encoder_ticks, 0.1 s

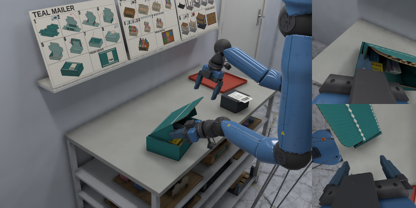R joints -8 9 107 8 -103 -73, 515 -121 207, 20 17 -96, 98 -12 18, 94. L joints -25 -16 96 -59 -38 75, 493 154 118, 87 18 -45, 23 -97 6, 2. Torso joints 825. Base. Camera -114 1022 840, 55 -68 -48, -78 -63 0
1954,2150,3266,2143,877,1221,94,1765,1863,3144,1380,1613,2899,2,825,0,0,2048

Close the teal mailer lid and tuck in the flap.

1915,2194,3237,2167,801,1131,94,1766,1864,3143,1383,1613,2897,0,825,0,0,2048
